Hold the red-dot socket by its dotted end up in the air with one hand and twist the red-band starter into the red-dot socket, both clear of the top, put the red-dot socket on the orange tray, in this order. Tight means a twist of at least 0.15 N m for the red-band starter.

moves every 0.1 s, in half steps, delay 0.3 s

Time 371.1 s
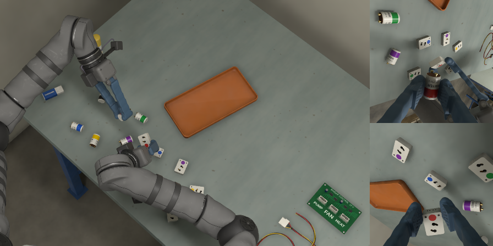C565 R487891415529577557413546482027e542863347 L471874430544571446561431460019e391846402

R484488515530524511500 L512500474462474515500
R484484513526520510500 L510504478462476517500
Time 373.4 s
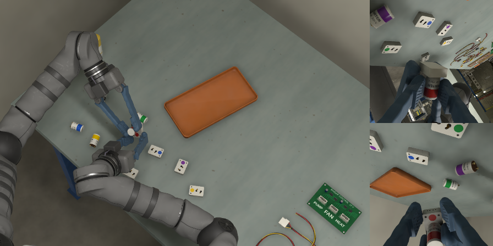C565 R480886421538561570408535519027e531867346 L477877421551551431579440515019e397857398

R500500500500500500500 L500500500
hold
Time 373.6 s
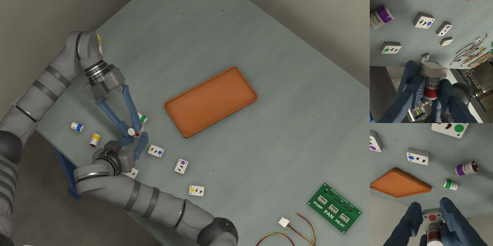C565 R480886421538561570408535519027e531867346 L477878421551551431579440515019e397856398

hold
hold
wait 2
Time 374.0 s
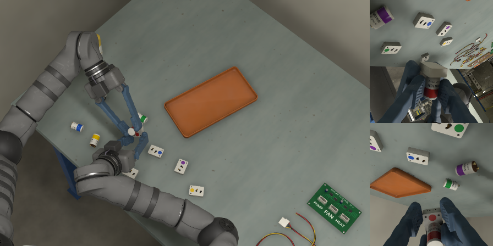C565 R480886421538561570408535519027e531867346 L477878421551551431579440515019e397856398

L500502502505506507500
L500502502511514514500
L500502502516524524500
L500502502517528530500
